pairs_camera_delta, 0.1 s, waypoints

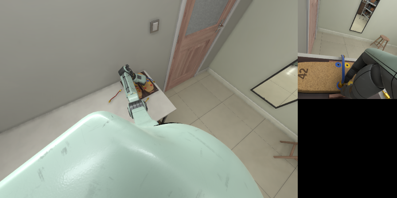R -72 -161 989, -2 29 96, 100 -3 3, 1, tips 17 43 149, 22 72 152, 8 54 76, -14 52 68. Base. Head 43 60. Camera 1653, 0 -50 -87

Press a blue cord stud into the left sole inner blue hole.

position x=+10 y=+4 z=-14 rotation rx=-1.5 ry=-1.2 rz=-5.1 grip=+4 thumb thumb_x=+0 thumb_y=-4 thumb_z=+0 index index_x=+0 index_y=+4 index_z=-1 middle middle_x=+0 middle_y=+0 middle_z=+0 ring ring_x=+0 ring_y=-1 ring_z=+0 | base forward=+0 left=+0 turn_left=+0.0 | head pan=-0.4 tilt=-0.1
